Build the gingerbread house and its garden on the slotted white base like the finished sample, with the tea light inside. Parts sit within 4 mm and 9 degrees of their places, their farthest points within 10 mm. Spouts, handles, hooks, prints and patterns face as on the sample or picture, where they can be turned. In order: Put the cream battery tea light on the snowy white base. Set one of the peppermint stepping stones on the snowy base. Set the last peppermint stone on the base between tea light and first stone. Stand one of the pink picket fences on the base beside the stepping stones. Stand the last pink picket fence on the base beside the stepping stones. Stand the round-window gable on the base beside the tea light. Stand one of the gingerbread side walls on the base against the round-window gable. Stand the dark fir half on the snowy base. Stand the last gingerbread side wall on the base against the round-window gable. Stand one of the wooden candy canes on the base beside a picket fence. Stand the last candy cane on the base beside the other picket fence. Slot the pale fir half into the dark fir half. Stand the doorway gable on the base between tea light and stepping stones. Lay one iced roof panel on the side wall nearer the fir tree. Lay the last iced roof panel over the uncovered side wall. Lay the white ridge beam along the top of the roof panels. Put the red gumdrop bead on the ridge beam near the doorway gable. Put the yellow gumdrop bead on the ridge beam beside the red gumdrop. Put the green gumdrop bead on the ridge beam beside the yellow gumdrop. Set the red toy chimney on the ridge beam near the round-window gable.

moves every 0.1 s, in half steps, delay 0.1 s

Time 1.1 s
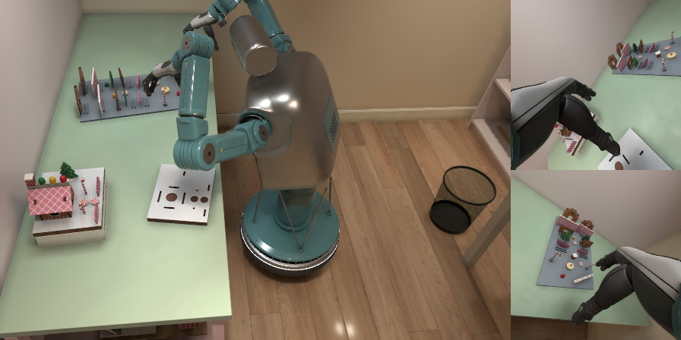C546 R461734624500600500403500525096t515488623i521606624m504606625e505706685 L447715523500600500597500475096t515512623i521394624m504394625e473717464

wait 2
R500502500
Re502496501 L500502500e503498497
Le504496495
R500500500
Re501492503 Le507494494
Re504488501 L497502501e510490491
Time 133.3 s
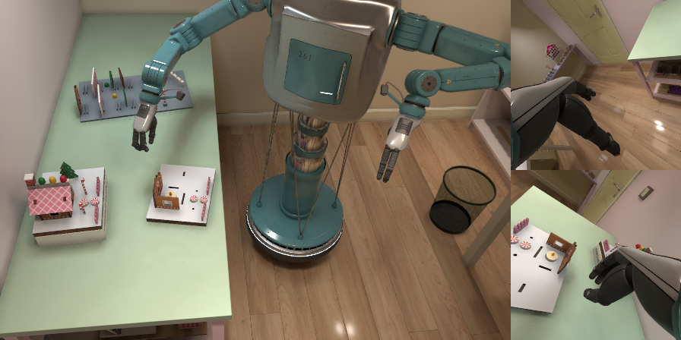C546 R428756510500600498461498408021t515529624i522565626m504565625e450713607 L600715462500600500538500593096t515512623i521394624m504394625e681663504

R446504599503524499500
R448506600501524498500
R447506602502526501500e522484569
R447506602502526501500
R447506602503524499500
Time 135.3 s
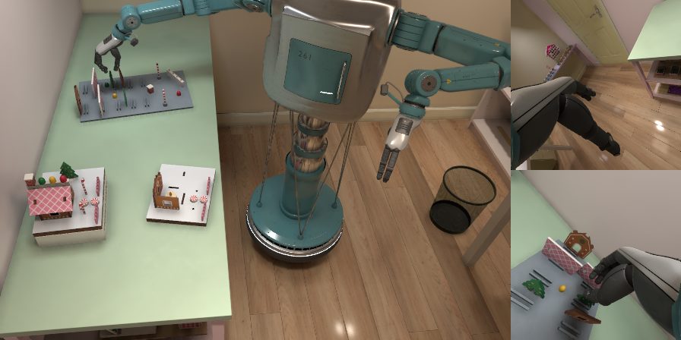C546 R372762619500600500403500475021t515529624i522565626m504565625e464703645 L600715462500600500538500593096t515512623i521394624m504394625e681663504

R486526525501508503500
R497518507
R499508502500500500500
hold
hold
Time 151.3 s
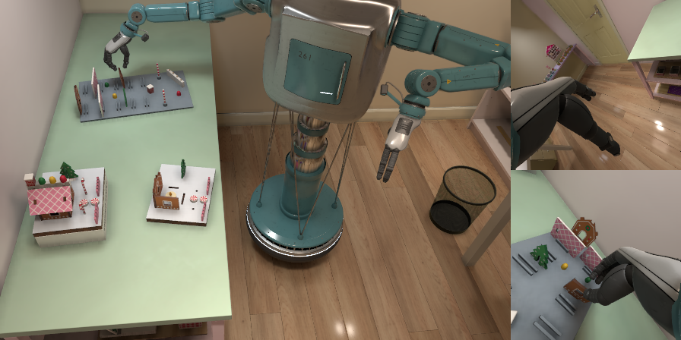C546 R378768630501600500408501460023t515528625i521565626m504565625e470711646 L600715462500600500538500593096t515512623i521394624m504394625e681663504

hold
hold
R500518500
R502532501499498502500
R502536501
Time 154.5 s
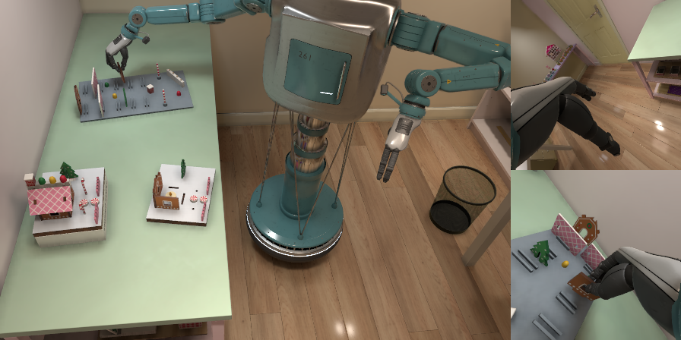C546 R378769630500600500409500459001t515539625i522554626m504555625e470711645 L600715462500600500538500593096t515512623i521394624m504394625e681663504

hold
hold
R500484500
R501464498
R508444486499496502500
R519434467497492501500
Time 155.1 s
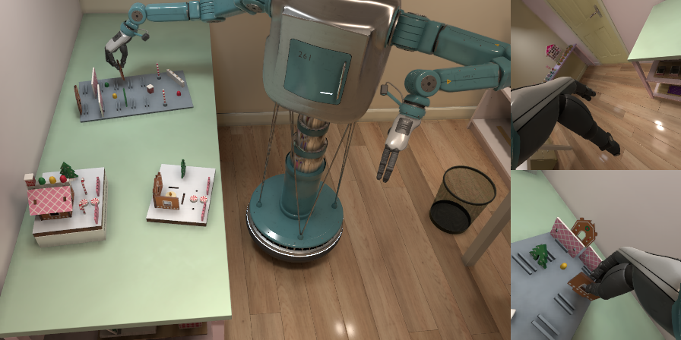C546 R378765630500600500409500459001t515539625i522554626m504555625e470710647 L600715462500600500538500593096t515512623i521394624m504394625e681663504

R533446442497488501500
R543464423495482502500t502512496i498490496e524500516
R550482410495478502500
R553492405495478502500
R554498401494478504500
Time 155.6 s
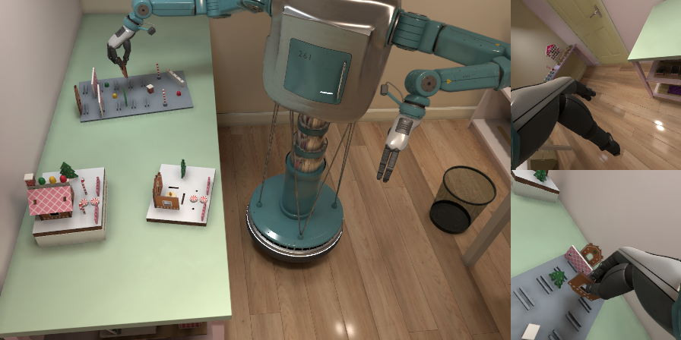C546 R387753614498600497415497448001t515539625i521554626m504555625e476709651 L600715462500600500538500593096t515512623i521394624m504394625e681662504

R554498401492478503500
R555496403492476503500
R555496403493476502500
R553498403495478502500
R553498403495478502500
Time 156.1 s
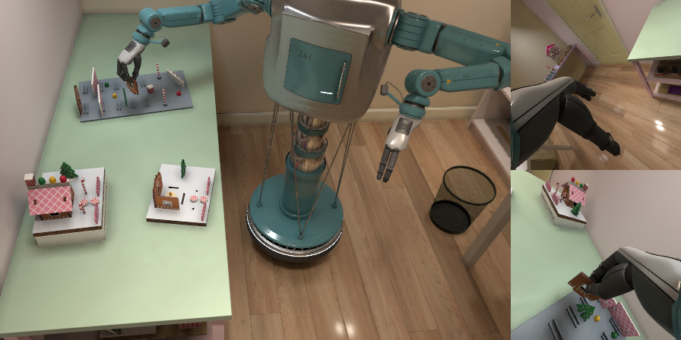C546 R402752587495600491428491431001t515539625i520554626m504555625e479714649 L600715462500600500538500593096t515512623i521394624m504394625e681662504

R553498403492476503500
R555496403492476503500
R555496403494478504500
R553498403495478502500
R553498403493478502500
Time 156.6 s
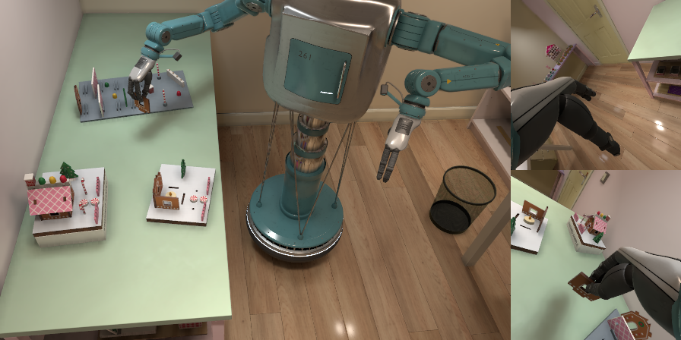C546 R416752561494599486444485419001t515539625i520554626m504555625e476718643 L600715462500600500538500593096t515512623i521394624m504394625e681662504

R553496403492478503500
R553498403494478504500
R555498403494476504500
R555496403495476502500
R553496403493478502500
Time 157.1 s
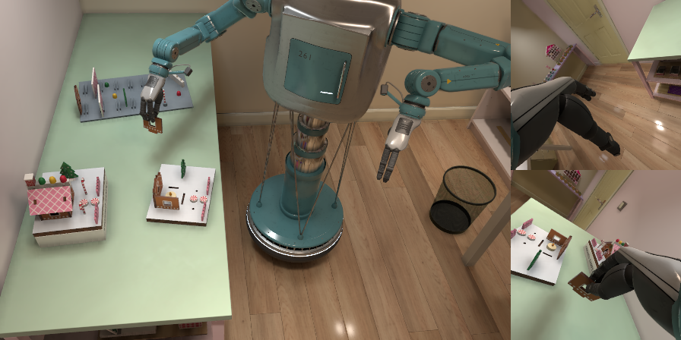C546 R430751535495598480462479410001t515539625i520554626m504555625e469721632 L600715462500600500538500593096t515512623i521394624m504394625e681662504

R553498403492478503500
R553500405494478504500
R551508408495478502500
R546520415495480502500
R537540433495484502500
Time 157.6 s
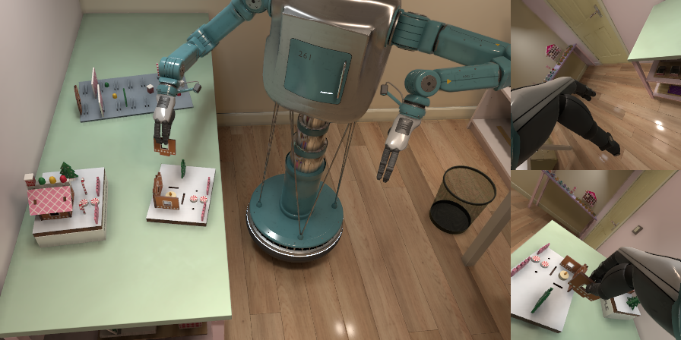C546 R444751509497597474482474405001t515539625i520554626m504555625e464725613 L600715462500600500538500593096t515512623i521394624m504394625e681662504

R528556451495488502500
R517566472
R509568488
R503556497500498500500
R500542500
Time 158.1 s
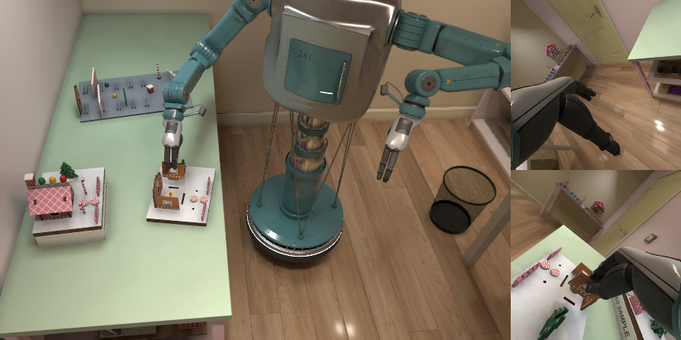C546 R450766497498596471491471405001t515539625i520554626m504555625e468730604 L600715462500600500538500593096t515512623i521394624m504394625e681662504

R499522502
hold
hold
hold
hold
R494504500500498500500
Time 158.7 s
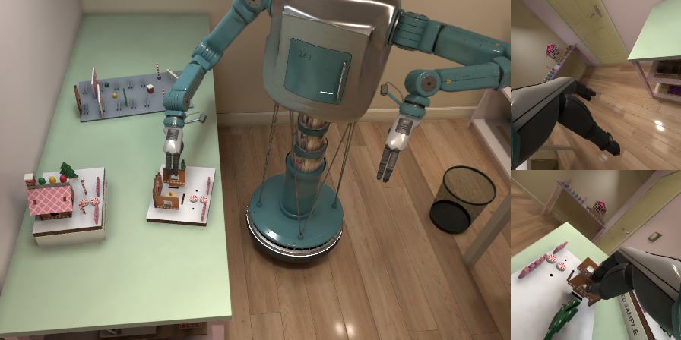C546 R450771497498596471492471405001t515539625i520554626m504555625e468731604 L600715462500600500538500593096t515512623i521394624m504394625e681662504

R490508498500496500500
R492510499
R498512499
R500510500
R500506500
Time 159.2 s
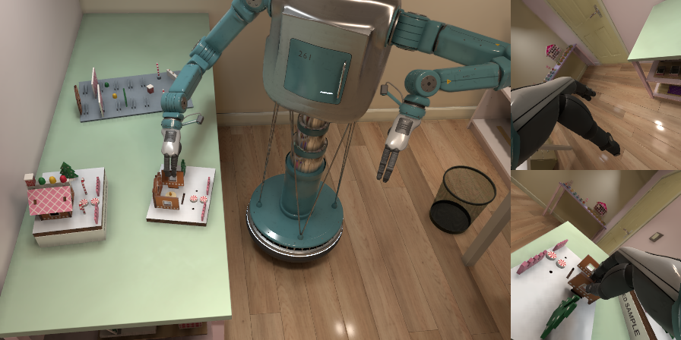C546 R449773497498596471493471404001t515539625i520554626m504555625e467730603 L600715462500600500538500593096t515512623i521394624m504394625e681662504

R499502502
R501502503
R500500500504500500500
R500500496509500499500
R500500489518500498500
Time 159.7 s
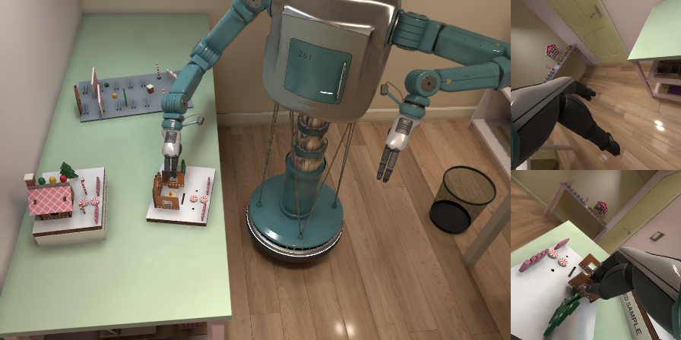C546 R449774497499596472493472404001t515539625i520554626m504555625e467730603 L600715462500600500538500593096t515512623i521394624m504394625e681662504

R500500485524500499500
R499500480528500500500
R498502482528500500500
R500502489518500498500
R500500496
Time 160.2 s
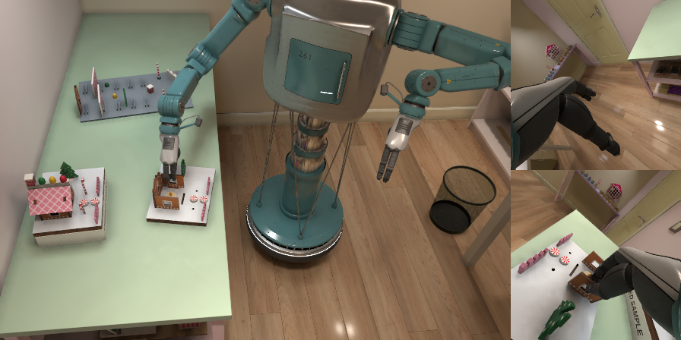C546 R449775494499600493493493400001t515539625i520554626m504555625e465728591 L600715462500600500538500593096t515512623i521394624m504394625e681662504

hold
hold
hold
R500504500501500503500t503521491i499485493m500493497
R501506498t505533483i499477488m500489494
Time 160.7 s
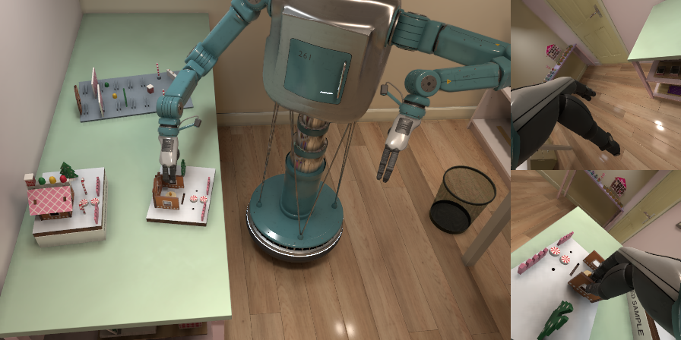C546 R449775494500600496493496400001t515539625i520554626m504555625e465728590 L600715462500600500538500593096t515512623i521394624m504394625e681662504

R501510498t506537480i499474486m501488494
R500512500
R499512502
R499510502
hold
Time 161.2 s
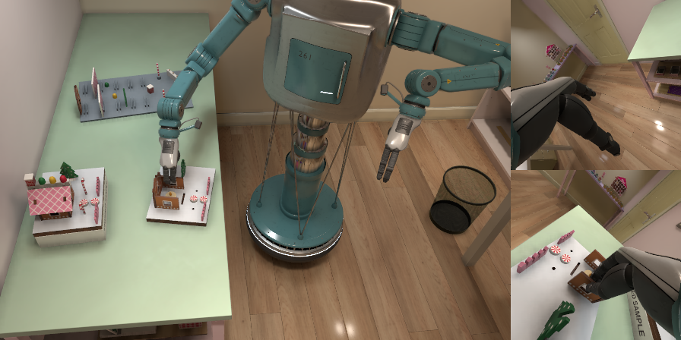C546 R449776493499600496493495400000t516540624i521554625m505554625e465728589 L601715462500600500538500593096t515512623i521394624m504394625e681662504

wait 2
R499506502t502519492i499486494m499494497
R499502502500500500500t499500500i500499500m500499500
R499500502t500499500i500501500m500501500
Rt500499500i500502500m501502500
R499502502500502500500t500499500i500502500m501502500
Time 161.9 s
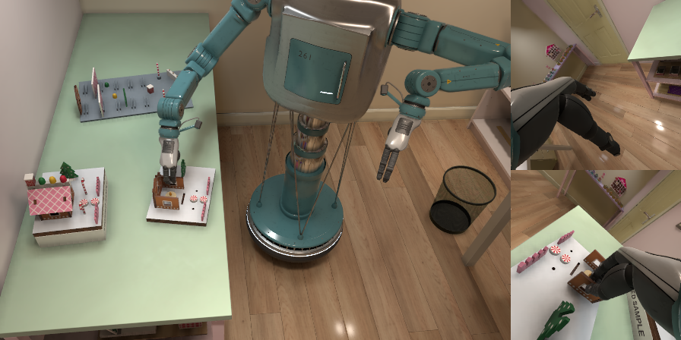C546 R449776493499600495493495400003t516537625i521555626m505556625e465728589 L600715462500600500538500593096t515512623i521394624m504394625e681662504

Rt500498500i500502500m500503500
Rt500492499i500509499m500508500
Rm499508500
Rt500494500i500506500m499505500
hold
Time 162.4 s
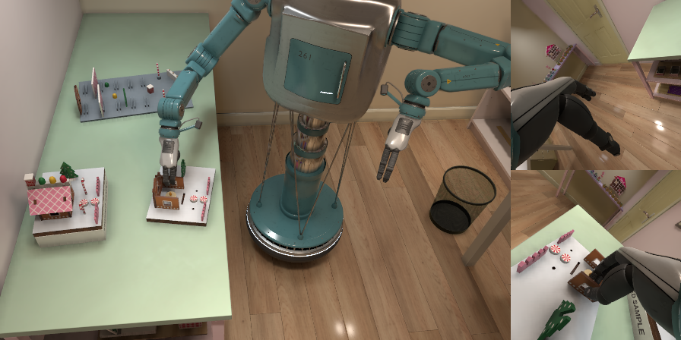C546 R449776494499600495492495400018t516530624i521564625m505564625e465728590 L600715462500600500538500593096t515512623i521394624m504394625e681662504

Rm499500500
hold
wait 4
R500488500
R500472500
R498452499
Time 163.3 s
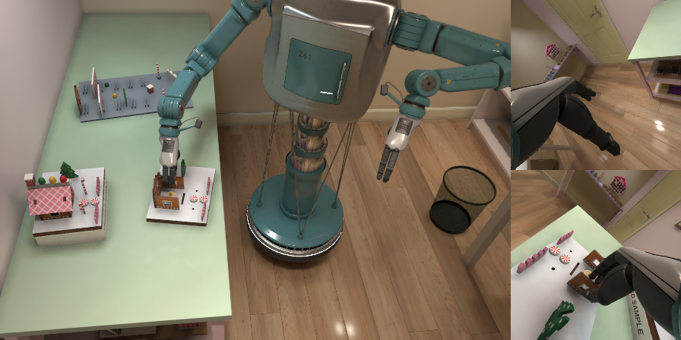C546 R449775494499600495492495400021t516529624i521565626m504565625e465728590 L600715462500600500538500593096t515512623i521394624m504394625e681662504

R500440500
R500436500
R500440500
R500452500
R500468500
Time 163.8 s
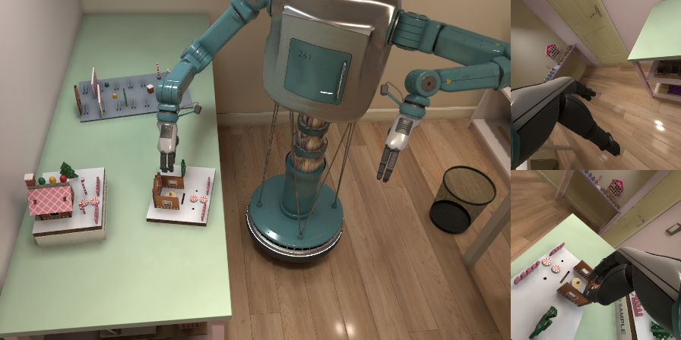C546 R449759493499600495492495400021t516529624i521565626m504565625e461725590 L600715462500600500538500593096t515512623i521394624m504394625e681662504

R500484500
hold
hold
hold
B502502497
B507507487
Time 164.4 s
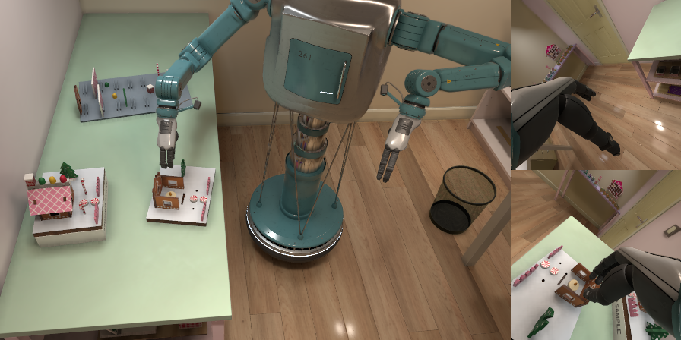C546 R449756494499600495492495400021t516529624i521565626m504565625e460724589 L600715462500600500538500593096t515512623i521394624m504394625e681662504

B515515472
B523522459
B530528448
B535532438
B538535432
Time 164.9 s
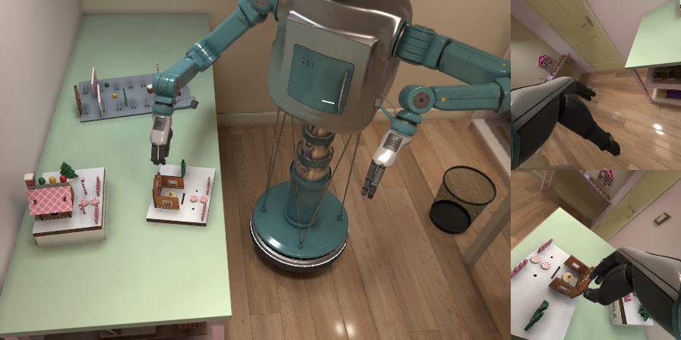C546 R442756497498600495478495403021t516529624i521565626m504565625e466724590 L588715444500600500551500586096t515512623i521394624m504394625e675662479

B540537429
B541537429
B539535432
B535532438
B530527447
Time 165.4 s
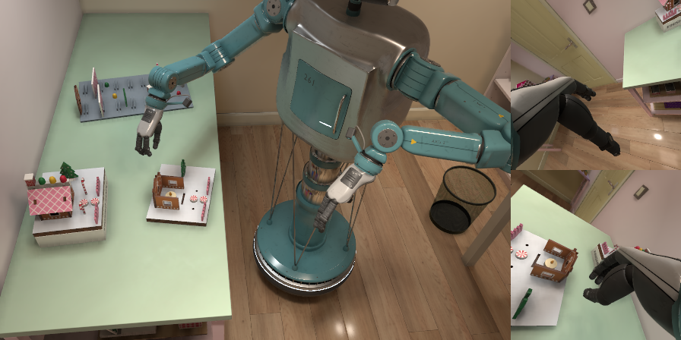C546 R431756506497600496453495412021t516529624i521565626m504565625e479724590 L557715416500600500572500569096t515512623i521394624m504394625e651662426

B524522458
B516516470
B508508484
hold
hold
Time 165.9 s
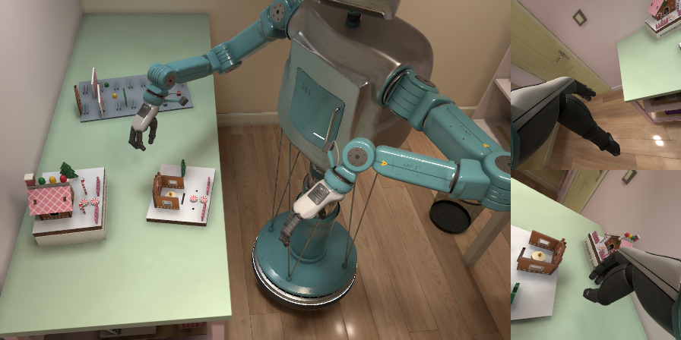C546 R427756511497600497442495418021t516529624i521565626m504565625e486724588 L541715407500600501580500560096t515512623i521394624m504394625e632662401

hold
hold
hold
hold
hold
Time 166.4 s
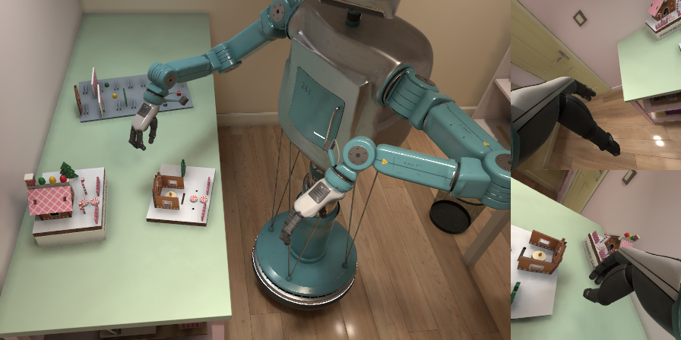C546 R427756511497600497443495418021t516529624i521565626m504565625e486724588 L542715407500600500580500560096t515512623i521394624m504394625e632662402

Rt499499500i500502500
Rt499491502i499512502m500493496
Rt499476502i497527502m501480476
Rt500467499i495532499m502479459
Rt501469497i496528496m502488462
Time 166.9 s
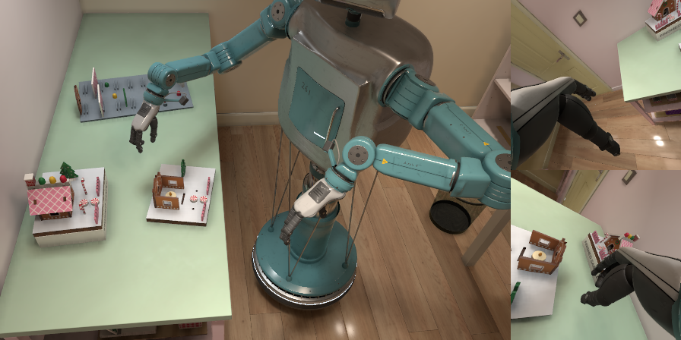C546 R427756511497600497443495418038t514513627i519584628m505549610e486724588 L542715407500600500580500560096t515512623i521394624m504394625e632662402

Ri497516496m501500476
Rm500501489
Rt500497499m500500495
Rm500499497
R499500508500502500500t500509501i500495502
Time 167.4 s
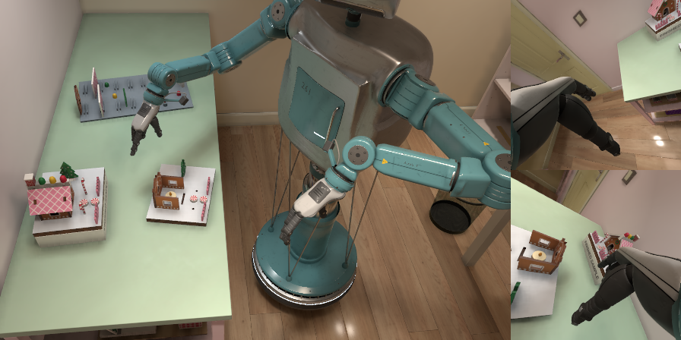C546 R427756511497600497443495418071t515488623i515606624m506543575e486724588 L542715407500600500580500560096t515512623i521394624m504394625e632662402

R497502525500506500500t500515501i500489502m500500499
R493502551500512500500t500515501i500489502
R492504576501520498500t500512500i500488500
R490504597499524497500t500513500i500490500
R488506607499526497500t500514500i500490500
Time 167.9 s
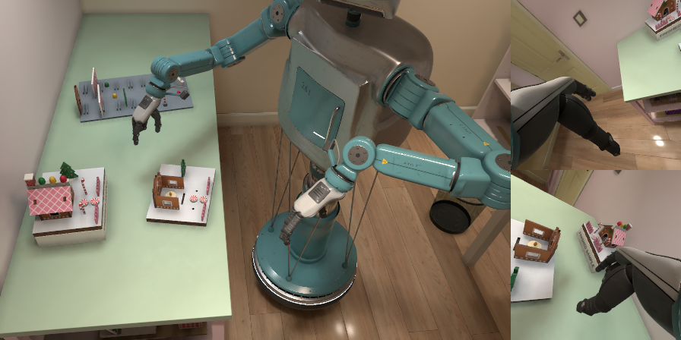C546 R426757524497600497434496425046t516506624i515590626m506543574e488723595 L542715407500600500580500560096t515512623i521394624m504394625e632662402

R486506613501528498500t500513500i500489500
R485506614501530498500t500510500i500490500
R486506613501530498500t500509500i500490500
R488506613501528498500t500508500i500488500e540488546
R488506613501528498500t500502499i500494499
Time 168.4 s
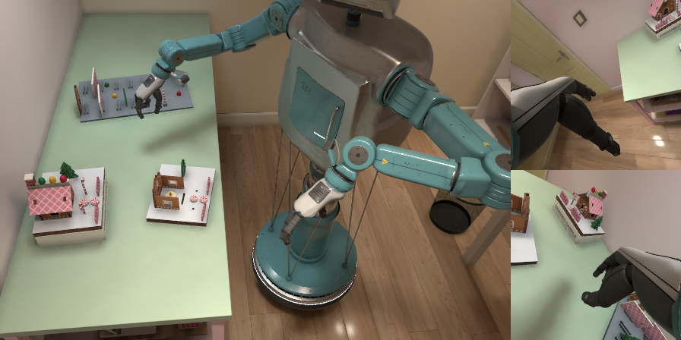C546 R423758551498600497418496443023t515522625i515576626m506543574e498719613 L542715407500600500580500560096t515512623i521394624m504394625e632662402

R488506613499528497500t501515496i502482496m500500498
R485506614500530496500t500502500i500496500m500501500
R485506614501530496500t500510497i501489497m500500499
R486506613501528498500t499495502i499505502m500500501
R488506613501528498500i499504501
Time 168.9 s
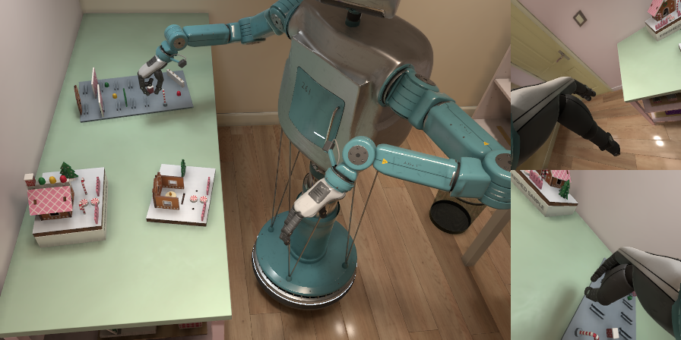C546 R419760584500600496405499469003t516534622i516560624m506543573e507716622 L542715407500600500580500560096t515512623i521394624m504394625e632662402

R488506613501528498500
R486506613501530498500
R486506613501530498500
R486506613503528499500
R486506613503528499500
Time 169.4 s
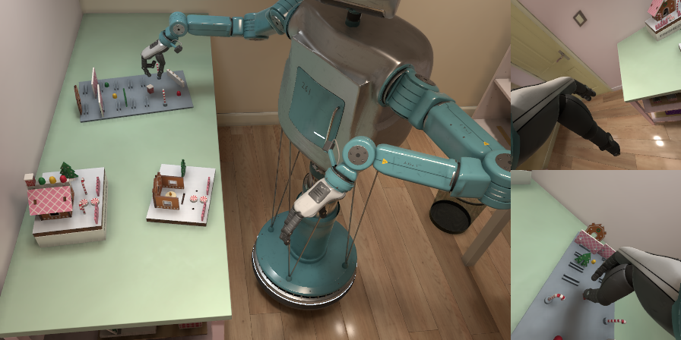C546 R416761615501600495400500495011t515528625i515566625m506543574e511714625 L542715407500600500580500560096t515512623i521394624m504394625e632662402

R486506613501528498500
R488510607501528498500
R487514598501526498500
R490520574501520498500
R495526541503510499500
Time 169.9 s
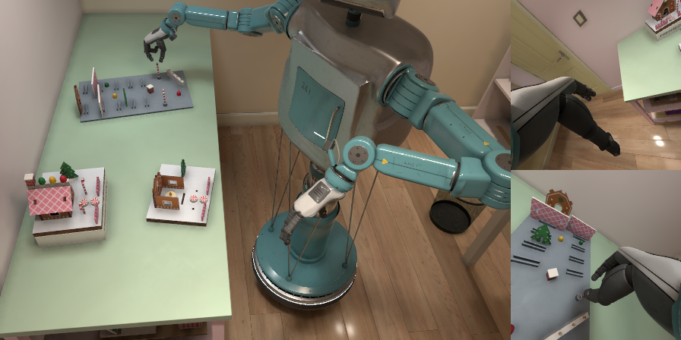C546 R413764643501600495402502519011t515528625i515566625m506543574e507710626 L542715407500600500580500560096t515512623i521394624m504394625e632662402

R498524516
R498512506502502501500
hold
R501500498500500500500
R501500498
R500502500
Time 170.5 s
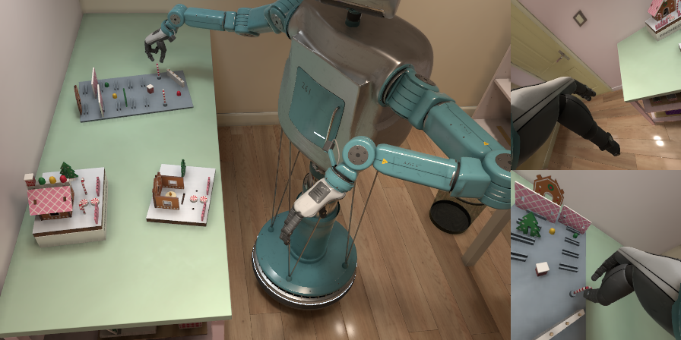C546 R413768646502600496403503522011t515528625i515566625m506543574e504710625 L542715407500600500580500560096t515512623i521394624m504394625e632662402

R500512500498500499500
R500524500496500500500
R500538500
R500546500
R500538500
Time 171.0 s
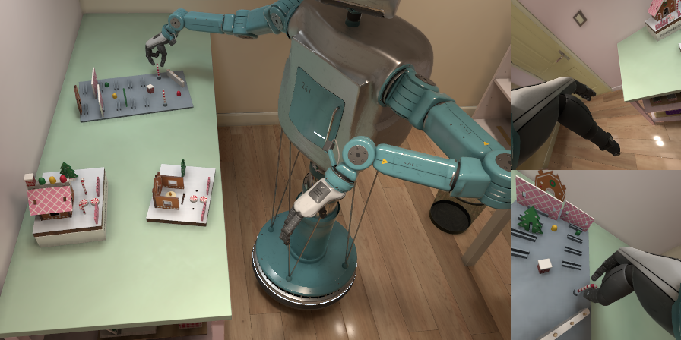C546 R413774646502600494403503522011t515528625i515566625m506543574e503711623 L542715407500600500580500560096t515512623i521394624m504394625e632662402

R500528500
R500514500
hold
R500500500
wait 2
Rt500507500i500495500
hold
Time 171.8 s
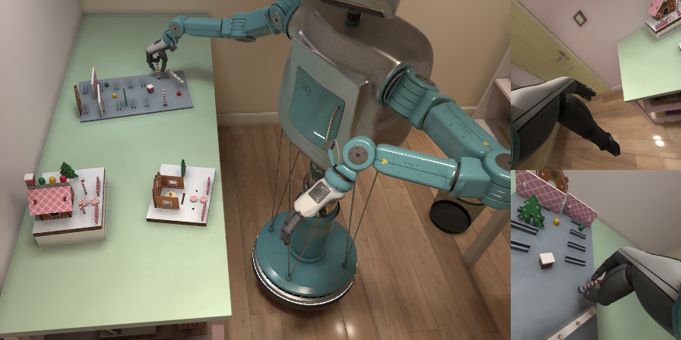C546 R413779646501600494402503522011t515528625i515566625m506543574e501713621 L542715407500600500580500560096t515512623i521394624m504394625e632662402

Ri500495500
Rt500505500i500495500
Rt500505500i500495500
Rt500505500i501495500
Rt500505500i501494500
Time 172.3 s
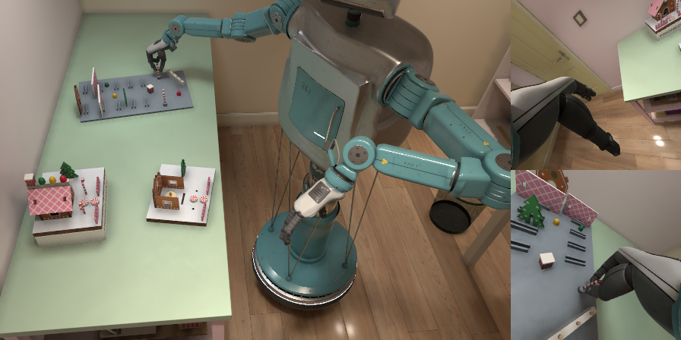C546 R413779646501600494402503522000t515536625i516559626m506543574e501713621 L542715407500600500580500560096t515512623i521394624m504394625e632662402

Rt500503499i500497499
Rt501507497i501493497m500500498
Rt501512495i502489495m500500497
Rm500500497
Rt501512496i502489496m500500497
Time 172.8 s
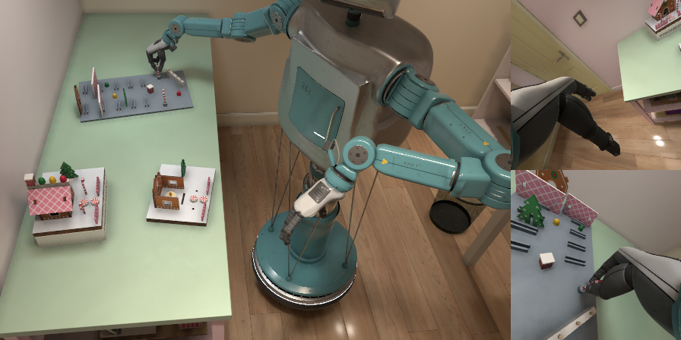C546 R413779646501600494402503522000t515539624i516556625m506544572e501713621 L542715407500600500580500560096t515512623i521394624m504394625e632662402

Rm500500497
Rm500500497
Rm500500497
R500498500
R500484500m500500497
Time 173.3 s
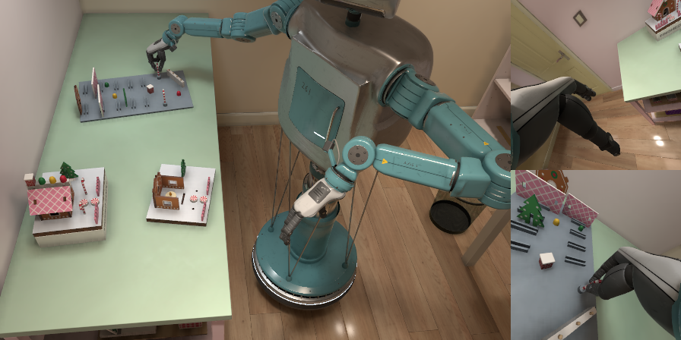C546 R413779646501600494402503522000t515539624i516556625m506544568e501713621 L542715407500600500580500560096t515512623i521394624m504394625e632662402

R500470500
R500464500t502511496m500500497
R500468500
R500480500
Rm500501499
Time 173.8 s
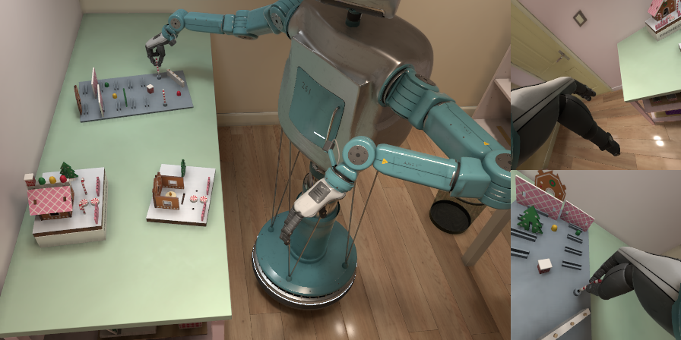C546 R413773646501600494402503522000t515539624i516556625m506544564e503711623 L542715407500600500580500560096t515512623i521394624m504394625e632662402

hold
hold
R500484500
R501464498500498500500
R505444487500492500500
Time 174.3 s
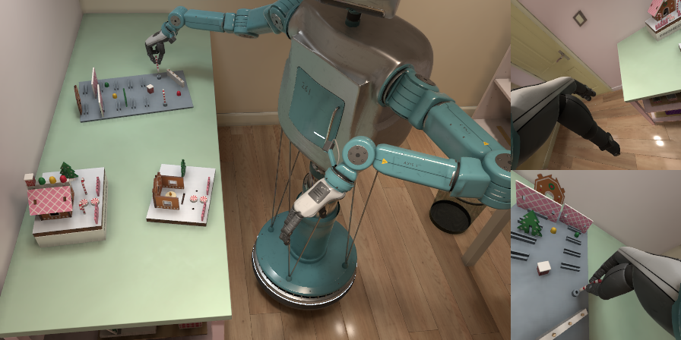C546 R412769646501600494402503522000t515539624i516556625m506545563e503711624 L542715407500600500580500560096t515512623i521394624m504394625e632662402

R510434469500486500500
R518444449502476501500
R525466430504468501500
R527486420504464501500
R526494418504462501500
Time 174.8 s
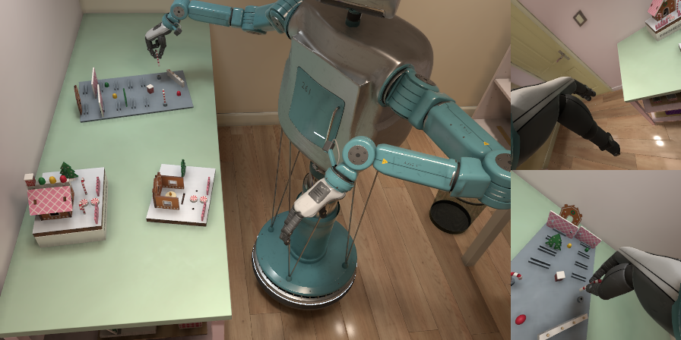C546 R417756634501600497400501502000t515539624i516556625m506545563e511709628 L542715407500600500580500560096t515512623i521394624m504394625e632662402

R528498417502460501500
R528500417502460501500
R528500417504460501500
R526498418504462501500e509496506
R528498419502462501500
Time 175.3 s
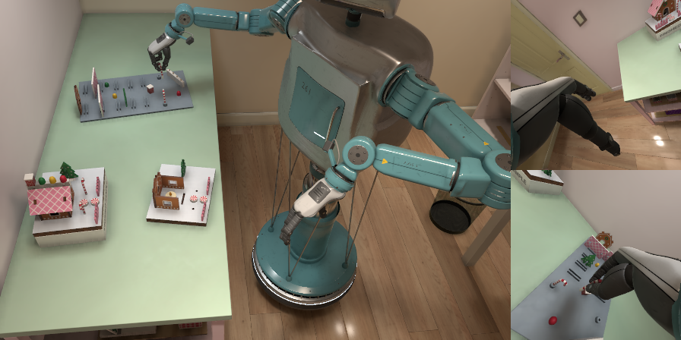C546 R424755612500600501406500467000t515539624i516556625m506545563e516712629 L542715407500600500580500560096t515512623i521394624m504394625e632662402

R528500419502462501500
R528500417504462501500
R528498419504460501500
R528498419504460501500
R528498419502462501500
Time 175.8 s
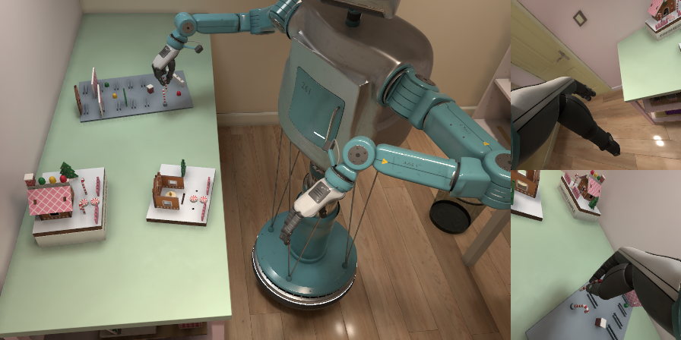C546 R431755590498600505423501436000t515539624i516556625m506545563e516711629 L542715407500600500580500560096t515512623i521394624m504394625e632662402

R528498417502462501500
R528498417504462501500
R528498419504462501500
R528498419504462501500
R526498418502462501500
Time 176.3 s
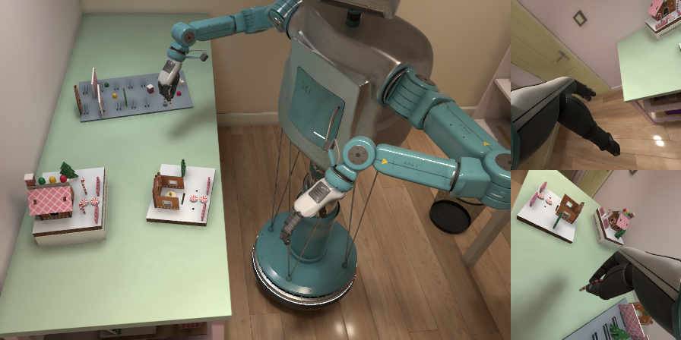C546 R438755568495600507450504413000t515539624i516556625m506545563e510709628 L542715407500600500580500560096t515512623i521394624m504394625e632662402

R527498416502460501500
R528498419504460501500
R530498419504462501500
R530498419502462501500
R528498419502462501500
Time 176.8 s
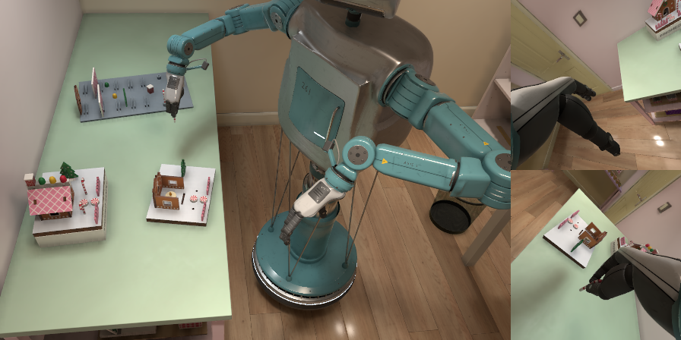C546 R445754548491599508480507402000t515540624i516556625m506545563e497706623 L542715407500600500580500560096t515512623i521394624m504394625e632662402

R528498419504462501500
R528498419504462501500
R528498417502462501500
R528498417502460501500
R528498419504460501500
